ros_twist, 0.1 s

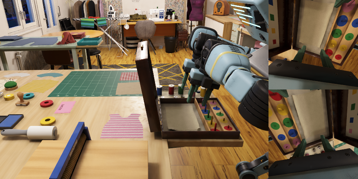R 482 -41 124, 26 0 -97, 97 3 26, 50. L 475 93 123, 24 0 -97, -97 -3 -24, 50. Base. Camera 644 900 523, 9 -91 -40, -100 -8 -3

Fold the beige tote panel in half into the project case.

right_twist: {linear: {x: 0.021, y: 0.003, z: 0.053}, angular: {x: -0.02, y: 0.25, z: 0.01}}
right_gripper: {position: 0.050}
left_twist: {linear: {x: 0.016, y: 0.004, z: 0.051}, angular: {x: -0.01, y: 0.26, z: 0.00}}
left_gripper: {position: 0.050}
cmd_vel: {linear: {x: 0.000, y: 0.000}, angular: {z: 0.00}}
